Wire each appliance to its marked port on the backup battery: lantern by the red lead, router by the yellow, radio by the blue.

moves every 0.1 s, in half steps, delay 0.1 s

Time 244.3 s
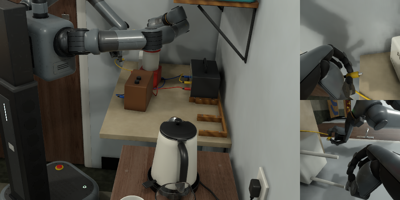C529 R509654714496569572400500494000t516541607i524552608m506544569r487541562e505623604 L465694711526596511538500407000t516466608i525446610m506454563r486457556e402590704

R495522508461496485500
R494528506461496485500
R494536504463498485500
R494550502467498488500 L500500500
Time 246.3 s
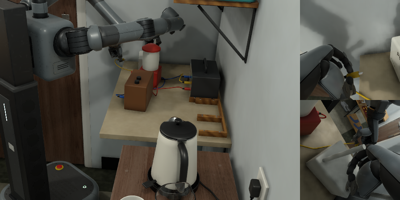C529 R509679713509595529402514486000t516541607i524552608m506544569r487541562e497622627 L465694711527596511538500407000t516467608i525446610m506454563r486457556e402590704

R500510500
R500510500
R500510500
R500510500
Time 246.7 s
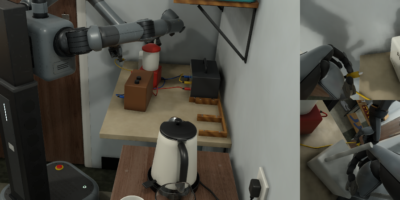C529 R509681713510595529402514487000t516541607i524552608m506544569r487541562e498623627 L465694711527596511538500407000t516467608i525446610m506454563r486457556e402590704

R500510500
R500510500
R500510500
R500510500
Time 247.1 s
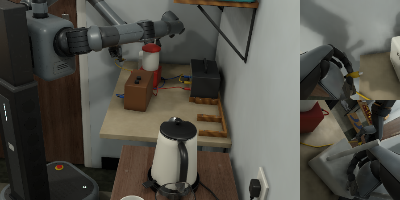C529 R509683713510595529402514487000t516541607i524552608m506544569r487541562e498624627 L465694711527596511538500407000t516467608i525446610m506454563r486457556e402590704

R500510500
R500510500 Lt502491496
R500510500
R500500500
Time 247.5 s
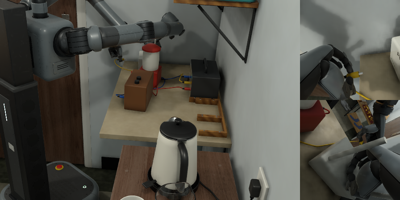C529 R509685713509595529402514487000t516541607i524551608m506544569r487541562e497625627 L465694711527596511538500407000t516467608i525446610m506454563r486457556e402589704

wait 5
Rt500502499
hold
hold
R500504500
R500508500
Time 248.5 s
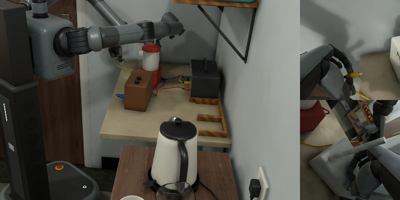C529 R509685713509595529402514487000t516541607i524551608m506544569r487541562e497625627 L465694711527596511538500407000t516467608i525446610m506454563r486457556e402590704

R500514500
R502520500
R502526500
R504530500
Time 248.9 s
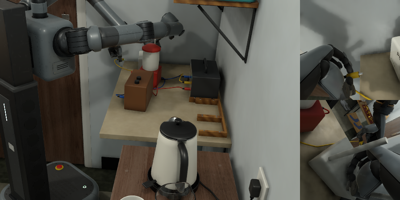C529 R508685713509595530402513487000t516541607i524550607m506544569r487541562e497626627 L464694711527596511538500407000t516467608i525446610m506454563r486457556e402589704

R504534500t501502499i500501501
R506538500
R506540500
R508542501t501502500
